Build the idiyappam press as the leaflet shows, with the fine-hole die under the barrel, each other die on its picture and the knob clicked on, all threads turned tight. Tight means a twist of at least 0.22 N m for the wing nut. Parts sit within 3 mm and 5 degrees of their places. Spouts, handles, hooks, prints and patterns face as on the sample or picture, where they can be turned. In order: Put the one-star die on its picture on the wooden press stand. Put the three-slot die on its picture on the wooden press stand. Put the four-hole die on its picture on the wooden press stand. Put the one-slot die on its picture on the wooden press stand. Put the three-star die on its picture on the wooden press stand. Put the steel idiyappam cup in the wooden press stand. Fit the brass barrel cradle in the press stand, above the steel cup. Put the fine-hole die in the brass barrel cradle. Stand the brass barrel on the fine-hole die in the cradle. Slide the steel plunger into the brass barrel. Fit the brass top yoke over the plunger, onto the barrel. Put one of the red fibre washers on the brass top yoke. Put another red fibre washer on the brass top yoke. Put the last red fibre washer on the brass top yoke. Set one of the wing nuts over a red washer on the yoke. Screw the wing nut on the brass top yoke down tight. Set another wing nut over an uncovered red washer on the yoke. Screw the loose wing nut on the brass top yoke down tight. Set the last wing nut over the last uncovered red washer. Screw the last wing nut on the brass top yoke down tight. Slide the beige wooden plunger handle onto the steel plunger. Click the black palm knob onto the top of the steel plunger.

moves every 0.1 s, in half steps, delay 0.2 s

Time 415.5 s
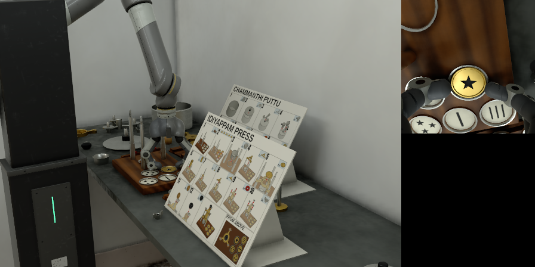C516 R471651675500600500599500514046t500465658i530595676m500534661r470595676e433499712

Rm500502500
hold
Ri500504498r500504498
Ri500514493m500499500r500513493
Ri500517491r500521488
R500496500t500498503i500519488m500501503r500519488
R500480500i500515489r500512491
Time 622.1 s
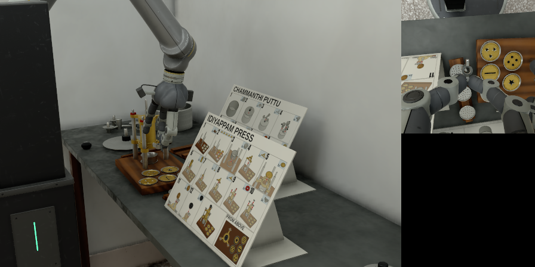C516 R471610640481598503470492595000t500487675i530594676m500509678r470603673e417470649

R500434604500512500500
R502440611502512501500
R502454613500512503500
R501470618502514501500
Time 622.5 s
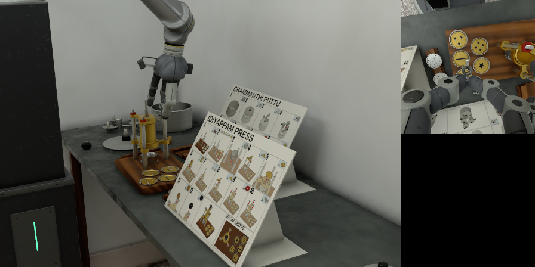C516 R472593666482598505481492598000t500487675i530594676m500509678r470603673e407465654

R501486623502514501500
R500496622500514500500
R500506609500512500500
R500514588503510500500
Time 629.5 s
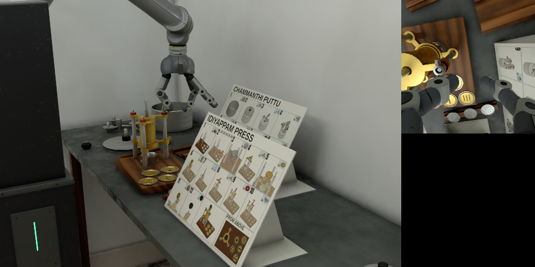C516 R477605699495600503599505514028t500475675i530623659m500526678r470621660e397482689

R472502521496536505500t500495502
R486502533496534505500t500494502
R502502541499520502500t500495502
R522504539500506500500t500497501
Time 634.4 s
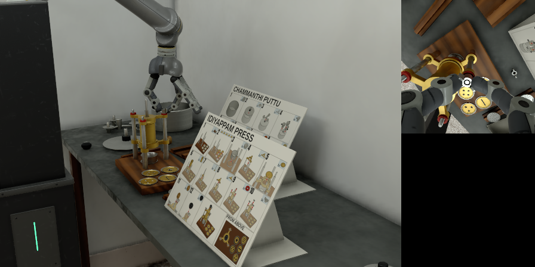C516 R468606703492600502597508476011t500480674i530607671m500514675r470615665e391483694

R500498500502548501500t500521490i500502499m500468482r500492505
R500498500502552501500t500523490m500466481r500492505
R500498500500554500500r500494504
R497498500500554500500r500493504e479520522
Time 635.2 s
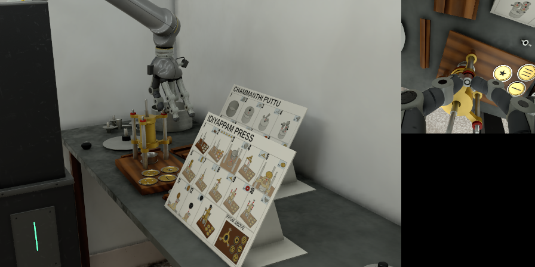C516 R467606702495600507558509419010t500481674i530608670m500514675r470600674e385489700

R498500499502554501500
R500500500502550501500
R500500500500542500500
R500500500500528500500
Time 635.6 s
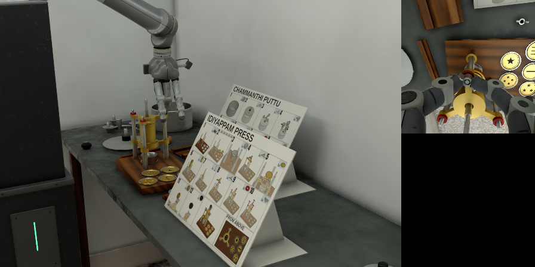C516 R467606702498600509524509403010t500480674i530608670m500514675r470600675e381493704

hold
hold
R500500500499506502500
hold
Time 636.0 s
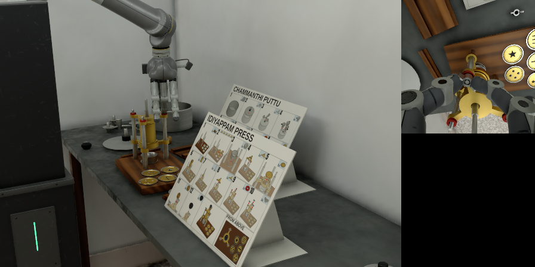C516 R467606702499600509514509401010t500480674i530608670m500514675r470599675e379494705

R500500500502506501500
hold
hold
Rt500512495m500482492
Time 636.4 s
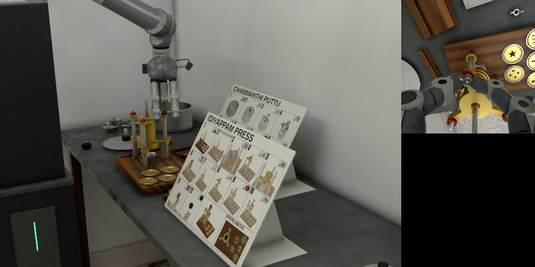C516 R467606702499600509514509401010t500480674i530608670m500514675r470599675e379494705

Rt500501500m500499500
Rt500499500m500501500
Rt500498500m500502500
hold
hold
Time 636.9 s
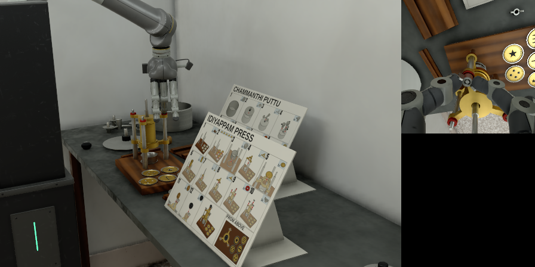C516 R467606702499600509513509401014t500478675i530608670m500516676r470599675e379494705

Rt500499500
Rt500499499
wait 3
R500478500t500492500i500506496m500511501r500509494
R500458500500502500500t500490501i500511491m500515502r500515491
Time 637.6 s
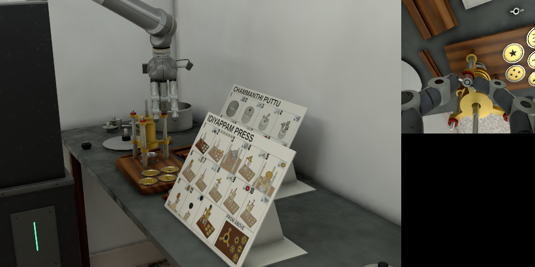C516 R467606702499600509511509401018t500476674i530608670m500517676r470599675e379495705

R503446497500506500500t500490502i500510492m500516502r500516490
R507450495497514500500t500496501i500506495m500507501r500515489
R518466491497532500500i500506495m500501501
R526484485497552500500t500501500i500513489r500508493
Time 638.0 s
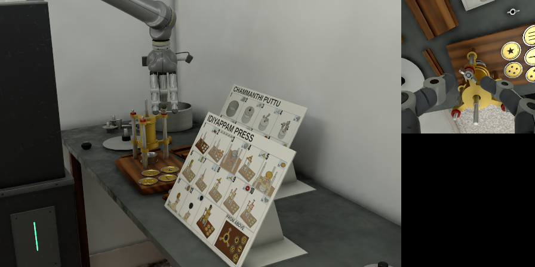C516 R468597702500600509508509401042t500467675i530613667m500532678r470615666e377490703

R534494478496566502500e513548531
R538498477493572502500m500499500
R539498478493572502500i500505496
R538498477495572503500i500504496r500501499
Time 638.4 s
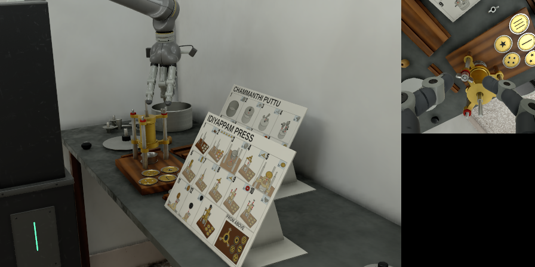C516 R474594698502600505466506406041t500467676i530621660m500531678r470623658e379500709

R539500475496574505500i500502498
R539500475496574505500
R538502477497574503500
R538502477499572504500
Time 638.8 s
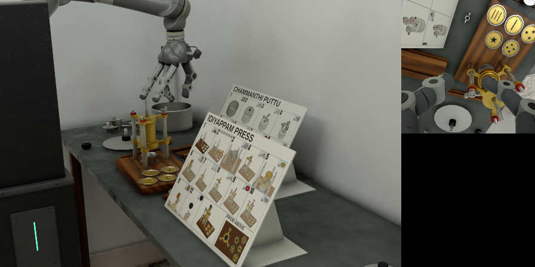C516 R482593693500600500421500439040t500467676i530625657m500531678r470624657e388511712

R539504475498572506500
R540508474498574506500
R539514475501574506500
R538516477502572504500e555552491
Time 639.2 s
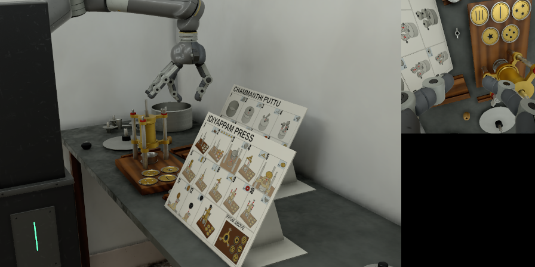C516 R491594688496600499401496491040t500467676i530625657m500531678r470624657e400520712

R535526477502566504500
R528538482502556504500
R519552487502534501500
R508568494503516500500
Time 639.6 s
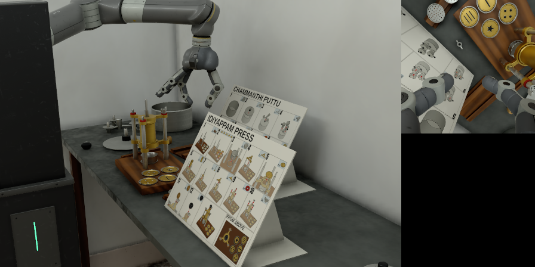C516 R499600682492600503412491547040t500467676i530625657m500531678r470624657e411532710

R501592498
R500612500
R498618499
R498608499e498582499
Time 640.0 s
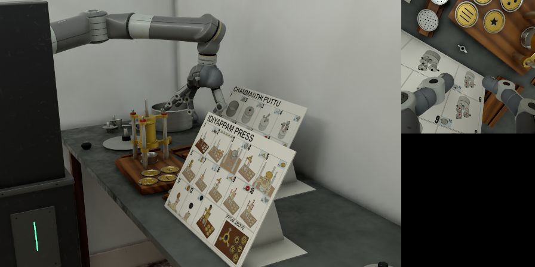C516 R501617682492600505416490553040t500467676i530625657m500531678r470624657e413545710

R498584499
R500556500
R500528500
hold
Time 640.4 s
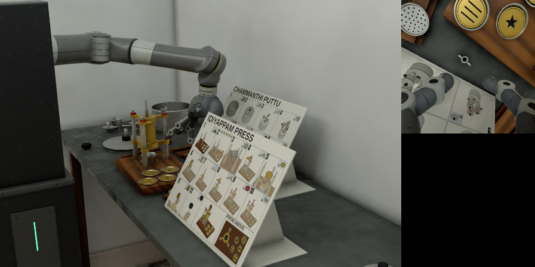C516 R501639681492600505416490553040t500467676i530625657m500531678r470624657e413559709

hold
hold
R497522503498500499500
R498544506498498499500
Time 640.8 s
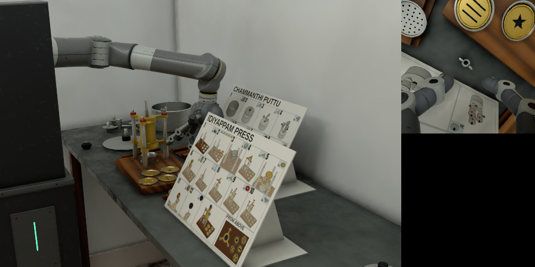C516 R501640681492600505416491553040t500467676i530625657m500531678r470624657e413559709

R499552504
R500548500
R498536499
R500524500
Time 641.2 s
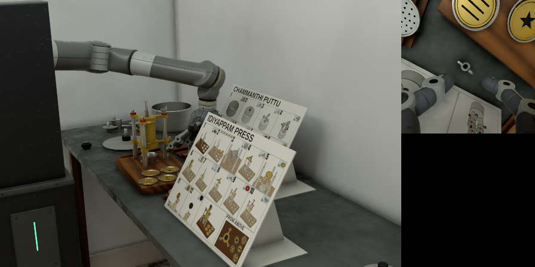C516 R500650682492600504415491552040t500467676i530625657m500531678r470624657e412566708

R500512500
hold
hold
Rt500503501m500495500
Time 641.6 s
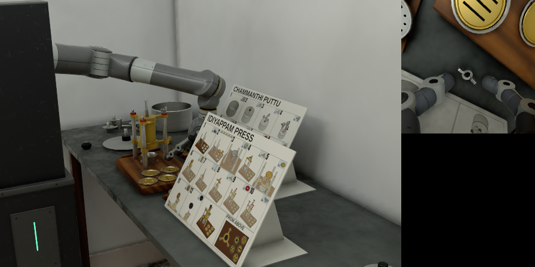C516 R500654682493600504415491552040t500467675i530625657m500531678r470624657e412568708

Rt500504501
Rt500505500m500495500
Rt500506500m500495500
Rt500506500m500495500
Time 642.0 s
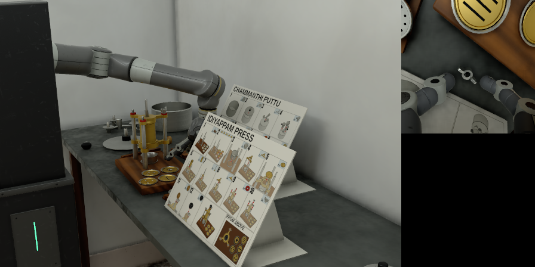C516 R500654682493600504415492552032t500471676i530625657m500526678r470624657e412568708

Rt500506500m500495500
Rt500506500m500495500
Rt500506500m500495500
Rt500506500m500494500
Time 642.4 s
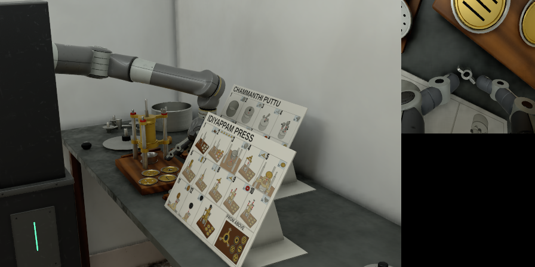C516 R500654682493600504415491552021t500476676i530625657m500521678r470624657e412568708

Rt500505500m500494500
Rt500501499m500498499
Rt500505498i500497502m500493497r500498502
Rt500509497i500493506m500488495r500493506
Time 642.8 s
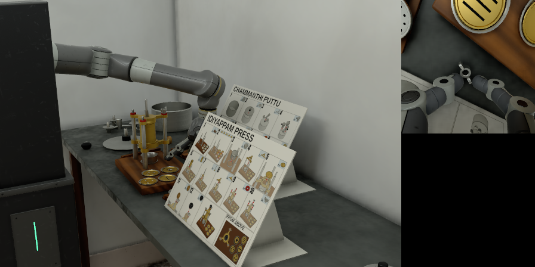C516 R500654682493600504415491552010t500482676i530625657m500515678r470624657e412568708

Rt500504501i500501499m500497501r500501500
Rt500499501i500503498m500503502
Rt500500499i500502498m500499500r500502498
Rt500504497i500494505m500493496r500494505
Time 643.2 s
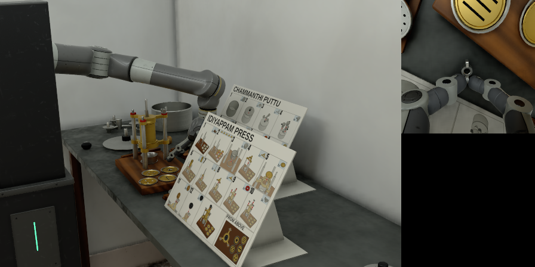C516 R500654682493600504415491552003t500485676i530623658m500512678r470623658e412568708

Rt500510496m500485494
Ri500492506m500487495r500492506
Rt500508498i500492506m500489496r500492506
Ri500492506r500492506
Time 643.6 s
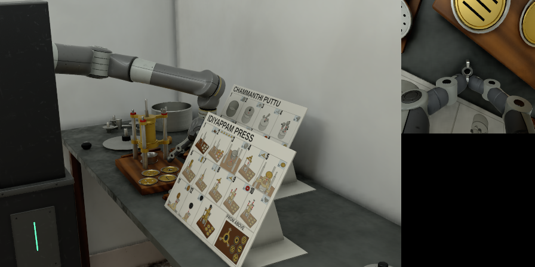C516 R500654682493600504415491552000t500487674i530616664m500509677r470616664e412568708

Ri500492505r500492505
Ri500492505m500488495r500492505
R500498500i500492505r500492505
R500488500i500492505r500492505e495498503
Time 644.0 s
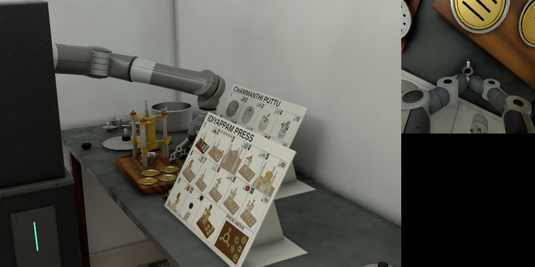C516 R500653682492600504415491552000t500487675i530611667m500509677r470607670e413568708

R500472500i500492505r500492504e496490505
R500448500i500492505e495470509
R500424500i500492504r500496502e497452510
R500398500r500497501e499434510
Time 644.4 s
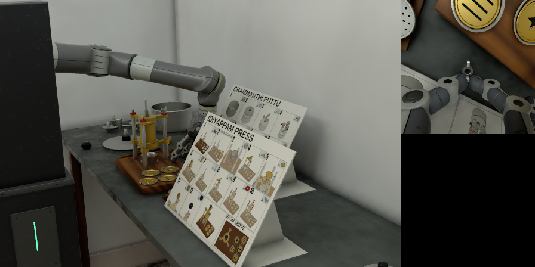C516 R500647682493600504415491552000t500487675i530603673m500509677r470598675e412564709

R500378500e498420509
R498370499i500497501
R499372502
R491390505499498502500
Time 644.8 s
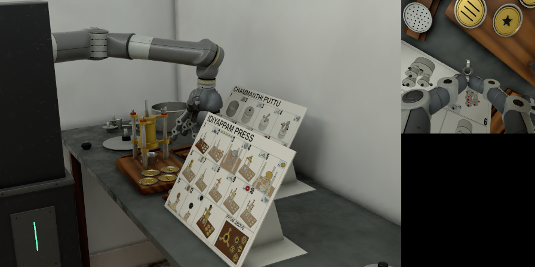C516 R500622682493600505415492552000t500487675i530596676m500509677r470595676e411548711

R477406509499492502500
R450414523500484500500
R424418535500478500500
R406424544499474502500
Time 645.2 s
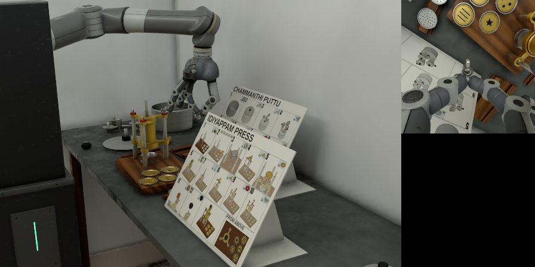C516 R495600685493600504412492547000t500487675i530595676m500509677r470595676e405531712

R398434548499470502500
R390454551499468502500e388454513
R384472555497466503500e380470509
R379490558499466504500
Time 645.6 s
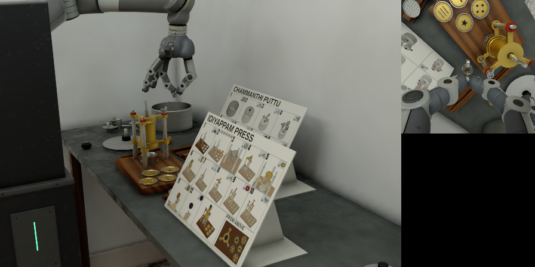C516 R469585696493600503403493524000t500487675i530595676m500509677r470595676e381518716

R381504555500466503500
R395526548499470502500
R414546540499474502500
R447554526500484503500
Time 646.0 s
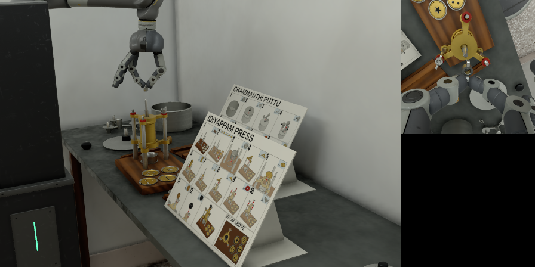C516 R448587706493600501400493503000t500487675i530595676m500509677r470595676e355516717

R478548511500494503500
R494528501
hold
R499500502
